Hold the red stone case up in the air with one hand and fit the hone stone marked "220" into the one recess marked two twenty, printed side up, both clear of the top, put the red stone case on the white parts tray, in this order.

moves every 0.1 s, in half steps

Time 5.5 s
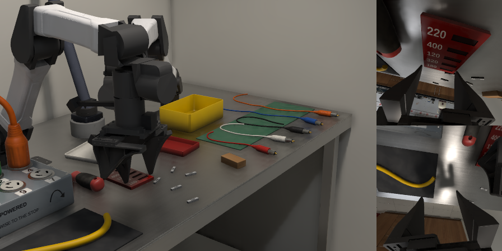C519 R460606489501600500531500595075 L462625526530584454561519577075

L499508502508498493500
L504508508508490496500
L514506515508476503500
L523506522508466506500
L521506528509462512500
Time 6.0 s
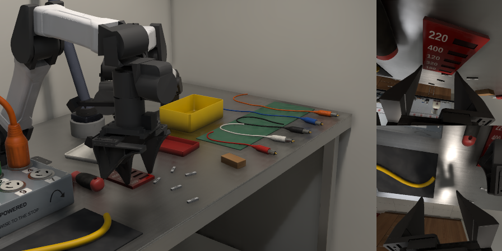C519 R460606489501600500531500595075 L463626528535586463551515584075

L520506530511460516500
L514502531512462521500
L512500531511466526500
L512502531510468527500
R499502502 L511504533511468528500
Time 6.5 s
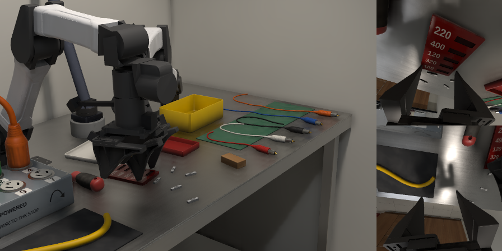C519 R460606489501600500531500595075 L466627534528594479522515596075

L511504533510470530500
L509504532509472532500
L509504532508474533500
L506502532507476535500
L504502531505478536500
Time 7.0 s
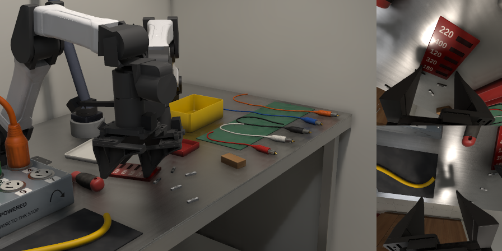C519 R460606489500600500531500595075 L468627539505599487497513599075

L504502531505478536500
L504500528503478537500
L501502528501478536500
L501502528498480536500
L503502530497482538500
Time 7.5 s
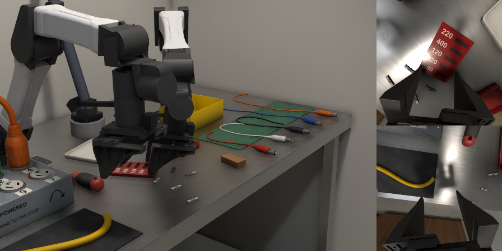C519 R460606489500600500531500595075 L468627544477596485477510597075

L502500531498482536500
L501502528501484533500
L502506524502492524500
L501510518503502512500
L504512515
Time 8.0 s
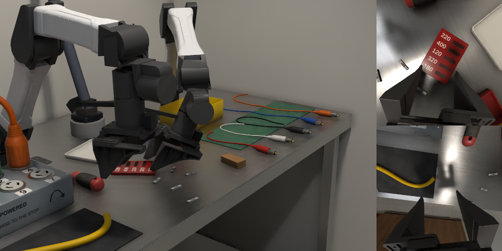C519 R460606489500600500531500595075 L468626548456587478468507594075

L503514512506506499500
L502512511
hold
hold
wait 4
L504502505501508498500
